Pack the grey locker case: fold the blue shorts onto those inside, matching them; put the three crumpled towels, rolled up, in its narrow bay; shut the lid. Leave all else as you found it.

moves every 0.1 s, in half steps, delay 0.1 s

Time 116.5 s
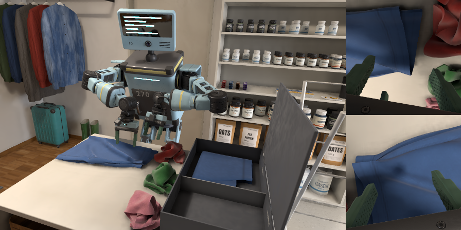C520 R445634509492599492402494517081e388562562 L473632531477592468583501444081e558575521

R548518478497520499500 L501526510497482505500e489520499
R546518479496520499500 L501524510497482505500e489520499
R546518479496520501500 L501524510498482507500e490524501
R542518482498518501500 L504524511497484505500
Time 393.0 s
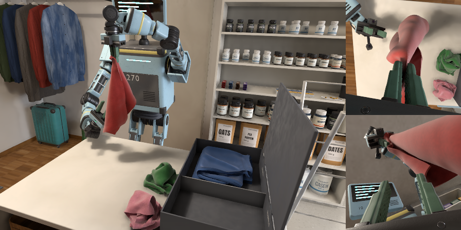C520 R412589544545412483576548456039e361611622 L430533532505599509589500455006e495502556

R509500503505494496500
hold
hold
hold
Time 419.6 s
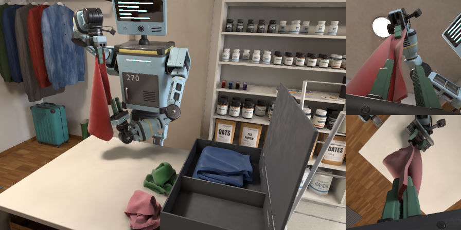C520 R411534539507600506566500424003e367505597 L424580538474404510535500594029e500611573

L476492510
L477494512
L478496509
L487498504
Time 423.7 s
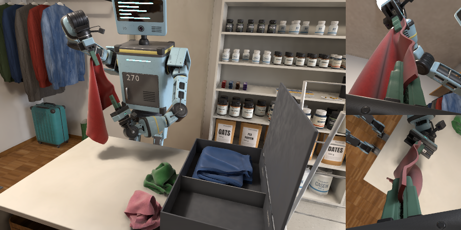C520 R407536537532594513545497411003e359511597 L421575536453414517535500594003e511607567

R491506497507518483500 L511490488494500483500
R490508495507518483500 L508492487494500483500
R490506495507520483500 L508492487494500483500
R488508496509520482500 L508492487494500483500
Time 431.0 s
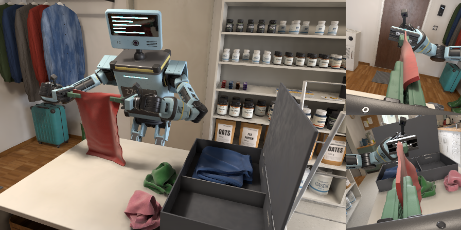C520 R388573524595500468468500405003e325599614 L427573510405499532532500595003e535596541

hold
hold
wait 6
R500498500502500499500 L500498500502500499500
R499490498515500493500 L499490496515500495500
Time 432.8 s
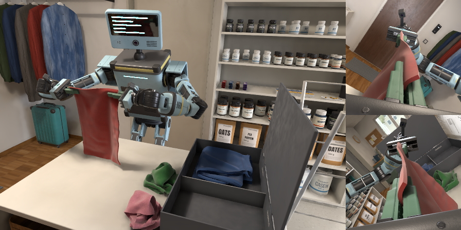C520 R387566521595498469473546416003e324593611 L425566508405499532529454584003e533589538

R497498490535500486500 L497498490536500488500
R497500490535500486500 L497500490536502488500
R497500490535500486500 L496500489537502490500
R496500489535500486500 L496502487537500490500
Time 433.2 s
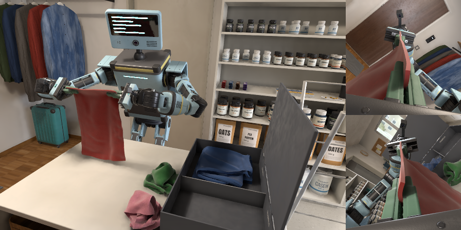C520 R386565519595497468479569431003e323591610 L425565506405498532525431568003e533586537

R496500487534500487500 L496500489537500490500
R496502489534498487500 L496500489537502490500
R496502489536498488500 L496502487537502490500
R496500487536500488500 L496502487534502489500
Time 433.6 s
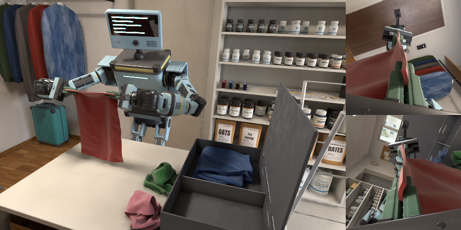C520 R385566516595496468487586451003e324589608 L424565503405497532519413546003e531585536

R496502487535500486500 L496500487534502489500
R496502487535498486500 L496502487537502490500
R496502487535498486500 L496502487537502490500
R496502487535500486500 L496500487537502490500
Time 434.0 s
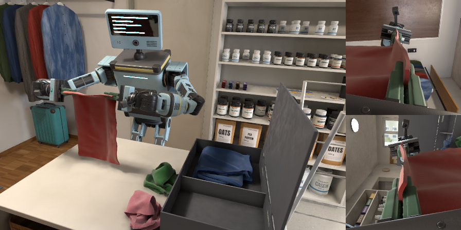C520 R384566513595495468497597476003e325587606 L423566500406496533512403521003e529583535

R496502489535500486500 L496500489537502490500
R496500489534498487500 L496504489534502489500
R496502489535498486500 L496502487534502489500
R496504489535498486500e502486493 L496502489537502490500
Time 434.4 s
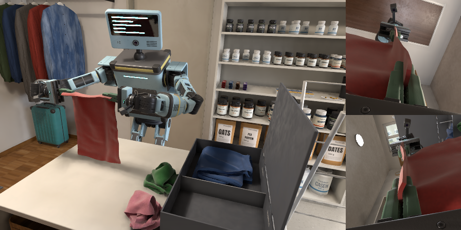C520 R383566511595494468507600503003e325585604 L422566497406495533503400494003e527581534

R494502489534498487500 L496502489537502490500
R497502490534498489500 L497502490536502488500
R497504490536498488500 L497502490534502489500
R497502490535498486500 L497502490535502491500e494486496
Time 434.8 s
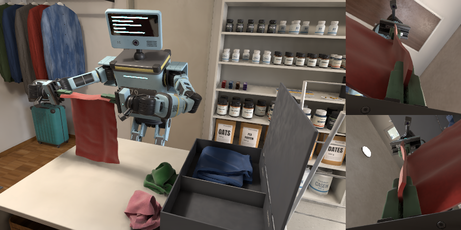C520 R382567508595494468516594529003e326583603 L421567495406494532495406467003e525579533

R497502490535498486500 L497504490537502490500
R498502492535498486500 L498504492536502488500
R498502492535498486500 L498502492536504488500
R498504492534498489500 L498504492535504491500
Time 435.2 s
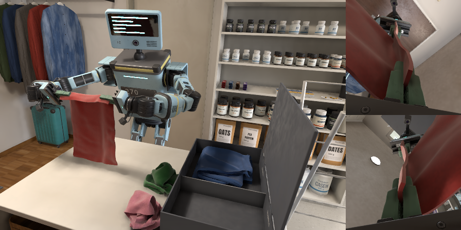C520 R382567506594492468525581553003e327581601 L420567493406493532487419443003e524577533

R498506492534496489500 L498504492535502491500
R498506492536496488500 L498504492536502488500
R498504492535498486500 L498504492536504488500
R498504492535498486500 L498506492535504491500
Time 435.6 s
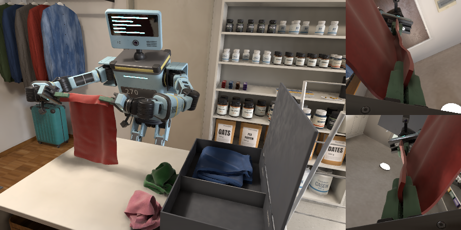C520 R381568505595492469529561573003e328580600 L420568491406493532479439424003e522576532

R498508492536498488500 L496508493534504489500
R498508492534498489500 L498506492536504488500
R498508494534496489500 L498506492536502488500
R498508494535496486500 L498508494536502488500
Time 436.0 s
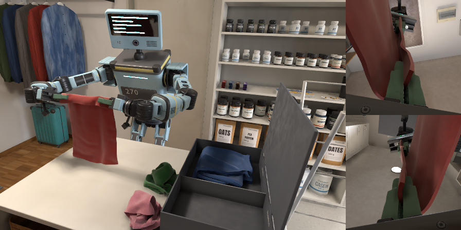C520 R381570503594492468533537587003e329579598 L419570490406492533472463411003e520575532

R498506494535498486500 L498508494537504490500
R498508494536498488500 L498510492535504491500
R498510492536498488500 L496510493534504489500
R499510492534496489500 L498508494536504488500
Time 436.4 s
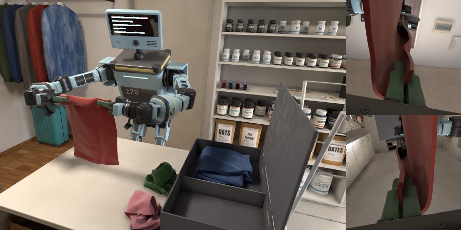C520 R380571502594491468533509594003e330578597 L419572488406491532468491406003e518575532

R500510494535496486500 L498510494536502488500
R498510494535496486500 L498512494536502488500
R498514494536498488500 L496512495536504488500
R499512496536498488500 L498512494537504490500
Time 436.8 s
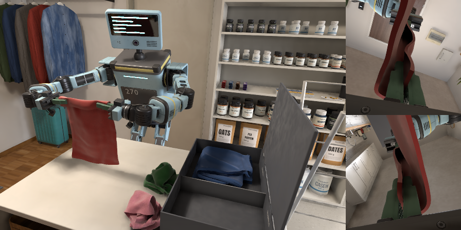C520 R380574500594491469529481594003e332578595 L418574487406492532467519408003e516574531

R499512496534496489500 L499512496535504491500
R499514496535496486500 L499514496536504488500
R501512496535496486500 L499512496536504488500
R499514496536498488500 L499512496534504489500
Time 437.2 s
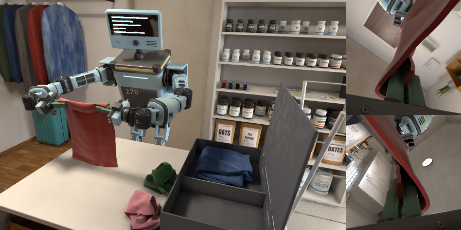C520 R380576499594490469524454586003e333578594 L418577486406491532467546417003e514575531

R499514498536498488500 L499516496535504491500
R499516498535496486500 L499516498537504490500
R499518498534496487500 L497516499536504488500
R500516500534496487500 L500516500536504488500
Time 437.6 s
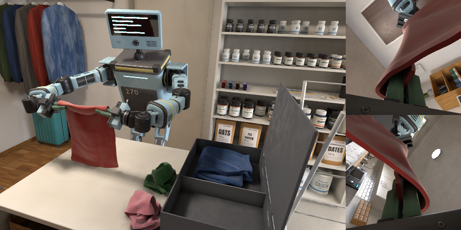C520 R379580499594490468516431570003e334579593 L418580486406490532470569434003e512575531

R501516502535496486500 L500516500537504490500
R503522501535496486500 L500522500537504490500
R503528501535496486500 L499528503535504491500
R501532502535496486500 L501532502535504491500e496508501
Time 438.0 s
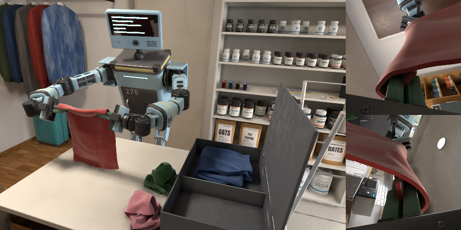C520 R380584499594489468507414551003e335580593 L417584486406489532475586456003e511577531

R501534504535496486500 L501536504537504492500e496510501
R502538506533496485500 L502538506537504492500
R502540508533494485500 L502538508537506490500
R503538510535494486500e501508502 L503538510537506490500
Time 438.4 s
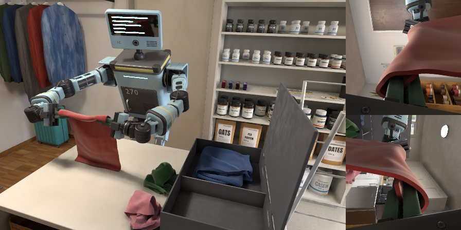C520 R380591499594487468496404527003e336584593 L418591487406487532481596482003e510580532

R504534513536496488500e492504509 L504534513535506491500
R509528529532496489500e475506525 L509530527532504489500
R514522544530496490500 L513524540530504488500
R517522553527496493500 L519524551526504489500
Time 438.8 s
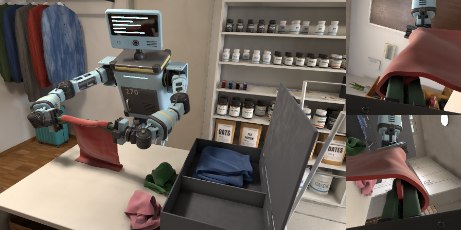C520 R381598503594486468486401501003e334585595 L419599490406486532488599508003e513582532

R517514553523496494500 L519516553522504491500
R518514555522496495500 L518518555520504489500
R518516555520496496500 L518518555518504490500
R518518555520498498500 L517518553518504492500
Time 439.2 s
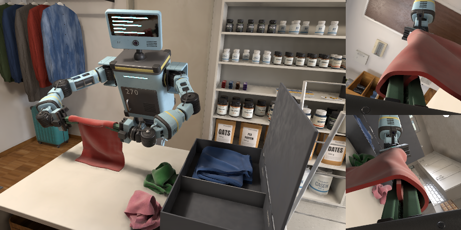C520 R385603514594487468481403482003e325585606 L423603502406488532497597526003e527582534

R517520553520498498500e475482532 L517522551520502491500
R517524551522496495500e480472521 L517526551520502489500e534484508
R516526548523496494500e484472516 L518528549520502489500e525474505
R516530549524498496500e485478518 L517530547522504489500e520476504
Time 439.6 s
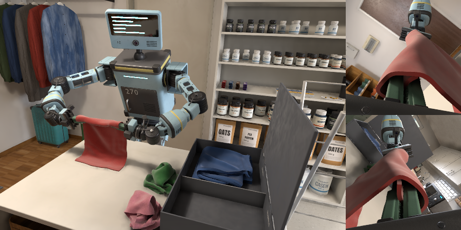C520 R389607526594490468479408467003e319582613 L427607513406490532504592539003e536581536

R516528548523498499500e485484520 L517530545519504487500
R516532548521498499500e489486516 L516534548519502487500
R514530544518498498500e492488513 L514530544517500488500
R509518527512498498500 L509520527510502492500
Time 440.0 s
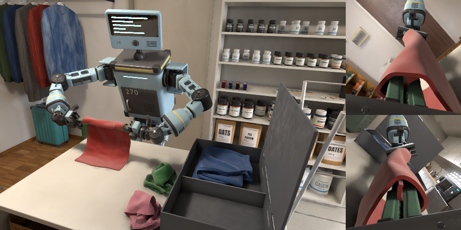C520 R392614537594494468478415452003e316578617 L431614524406494532512585552003e541578538

R502506508506498500500
R500500500
hold
hold
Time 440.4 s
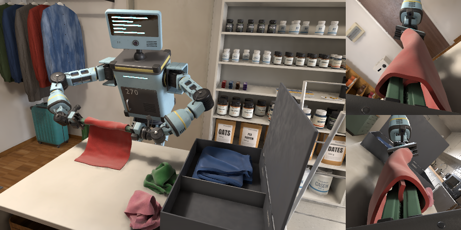C520 R394616540595495468478418447003e315577618 L432617527406495533515582555003e543578539

hold
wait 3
R506514519509500501500 L506514519509498495500
R512528538517502501500 L512528538515498489500
R515534546520502502500 L517536545515500487500
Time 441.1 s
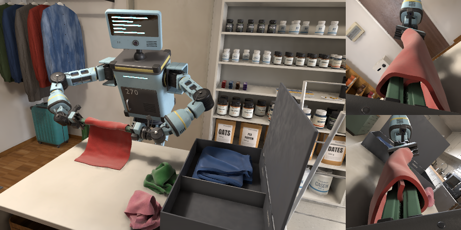C520 R394618541595496468478419445003e315577619 L432618528405496532516580557003e543578539

R514538544520500502500 L516538543515500487500
R516540541520500504500 L514542542514500485500
R513542540521502506500 L512542538511500482500
R512542538520504510500e494490513 L512542538510496478500
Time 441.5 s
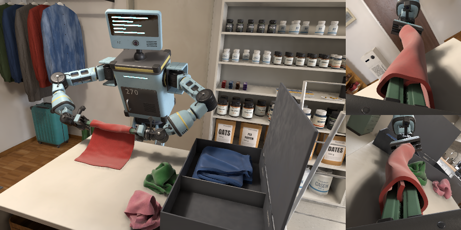C520 R397626551594503467479428434003e313578623 L435626538405502531524572566003e547579541

R512544538520506517500e493486511 L512544538507492477500
R513544534521510520500e492488515 L512548536506488473500
R511546532522514522500e492494520 L513550534506486468500e512488504
R510546530524516522500e494492515 L512546530506486467500e504482501
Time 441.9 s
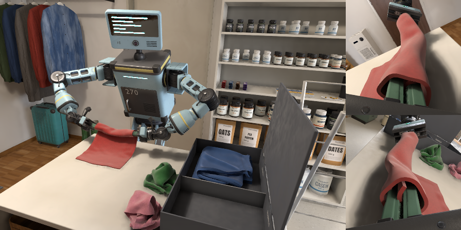C520 R400636559591518464482437424003e312577626 L438636546405518526531563571003e551579543

R507546527525518524500e497490505 L511548528506484467500e502488499
R504534520520514521500e500490500 L508536518505486471500e502496499
R504526513515510514500e499496498 L506528513503490478500e503502503
R503520510514510512500 L505520509503490482500e506508506
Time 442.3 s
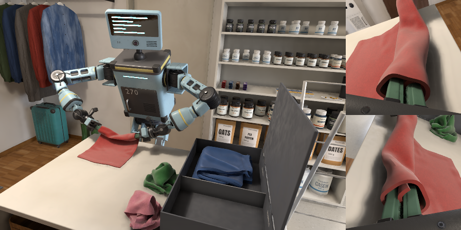C520 R402645565582539458482447417003e311576628 L440645552409539517537552577003e552577543

R501520510514510512500 L503520510505490482500
R499520509513510513500 L505520509505490482500
R500518506513510513500 L504518507503490484500e523544524
R499516504513512513500e498536526 L504516507503490484500e525554530
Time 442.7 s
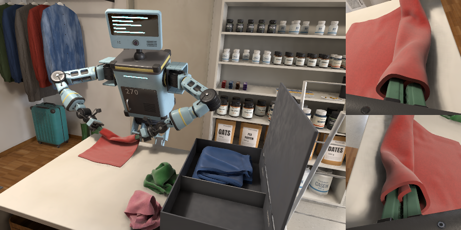C520 R403649567575550457481454413003e311577630 L441649554414550511537546581003e553580545

R499516504512510511500e499544534 L506516506503490484500e519548527
R496510506508506506500e499526523 L504508501501494489500e509526516
Re499506509 L503502497e504508507
Le503500501
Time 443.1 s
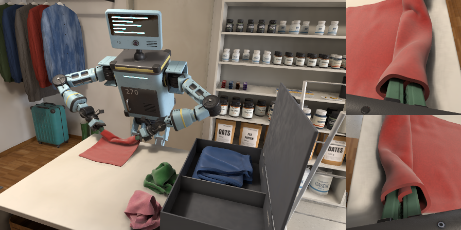C520 R403653568569558456478460411003e311584634 L441652555419558507537541584003e557590550

hold
hold
R495498497510506497500 L503500497511492496500
R495498497521512493500 L503500495523488494500e501502502
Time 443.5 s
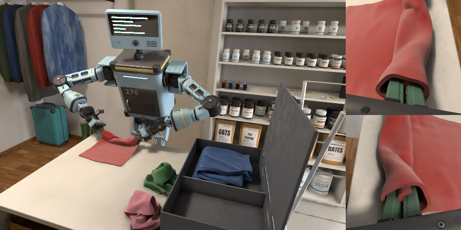C520 R403653568568558456478460411003e311585634 L441652555419559507537541584003e557590550

R497498497524512490500e501496496 L503500495526488496500
R497500497523512488500 L501500496526486496500
R497500497523512488500 L501500496525486494500
R496500495524514490500 L500498494525486494500e493488492
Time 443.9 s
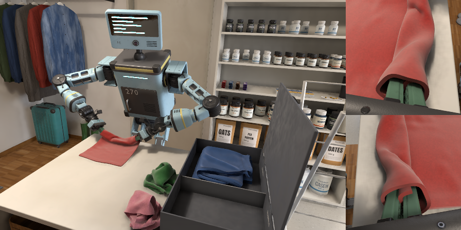C520 R403652568569560461468476408003e311583633 L441653555421560511530523592003e557590550

R498500494524514490500 L500498494525486494500
R497500497524514490500 L498500494525486494500
R497500497524514490500 L499500496525486494500
R498500494524514490500 L498498494525486494500
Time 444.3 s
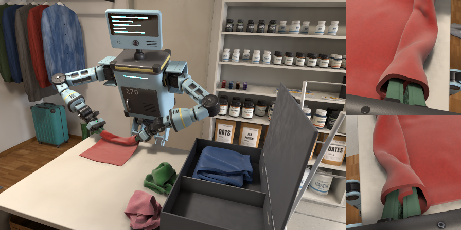C520 R403653567571561465458496409003e311581630 L441653554422561515522503597003e555589548

R498500494524514490500 L498498492525486494500
R497500497524514490500 L498500494525486494500
R497500497524514490500 L499500496525484494500
R499500496524516490500 L501500496525484494500e496494493
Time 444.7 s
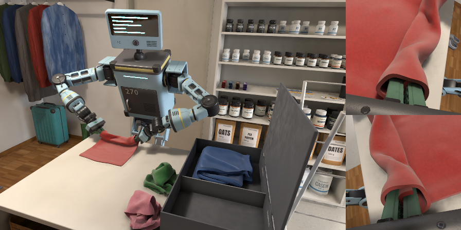C520 R403653566572562469450516415003e312582629 L441653553424562519512484598003e554589548

R499500496525516492500e501494491 L501500496525484492500
R497500497525514492500 L499500496525486492500
R496500495524514490500 L499498496525486492500
R497502497526516489500 L501502496527484491500
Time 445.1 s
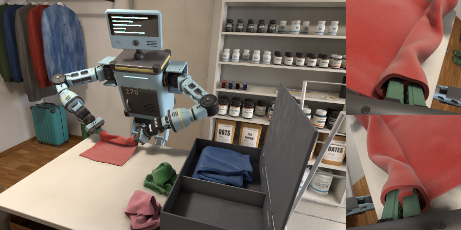C520 R403652566573562472443534425003e312582628 L440653553425562522500466594003e553588546

R499498496525516492500 L500498494525484494500e496496495
R499500496525516492500 L499500496525484492500
R496502495525516492500 L499500496525484492500
R496500495525516492500 L498500494525484492500e487478485
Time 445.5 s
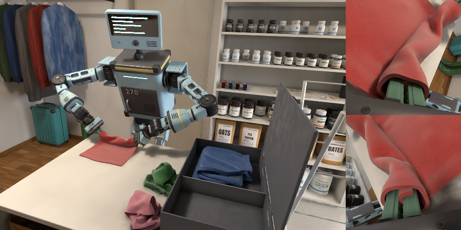C520 R402653565574562475438551441003e312582627 L440653552425562526487449585003e552588545

R498500494525514492500 L498500494525484492500
R498500494525514492500e503492489 L499500492524484490500
R498502494527516493500 L500500494524484490500
R498500494527516493500e503482482 L498498494525484492500
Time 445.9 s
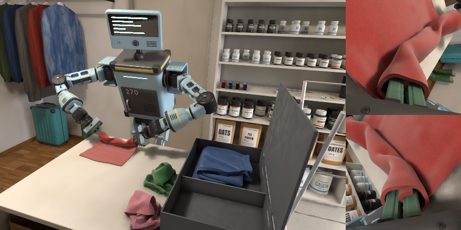C520 R402653564576561478436565459003e313582626 L440653551426561528473435571003e548582542

R496500495525516492500e505482482 L498500494525484492500
R496500495525516492500 L499500492526484489500
R498500494525516494500e505484484 L498500492526484489500
R498502492525516494500e507478477 L498500492525484492500
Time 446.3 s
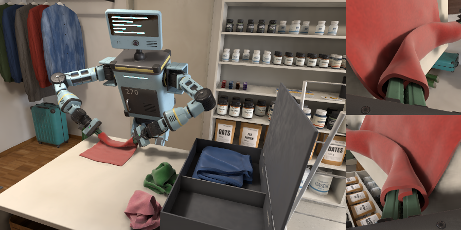C520 R401653562577561480436574480003e314579622 L439653549427561531461426554003e544577539

R498500492525516494500e507476477 L498500492525484492500
R498500492527516493500e506478479 L499500492524484490500
R496500493527518493500e508480479 L498500492524484490500
R496500495523516493500e508482480 L498500492524484490500
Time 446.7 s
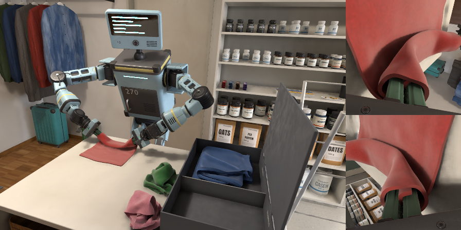C520 R401653561578561483439579503003e315575617 L439653548427560534450420534003e541574537

R499500496513510496500 L499500496515490493500
L499500498
hold
hold
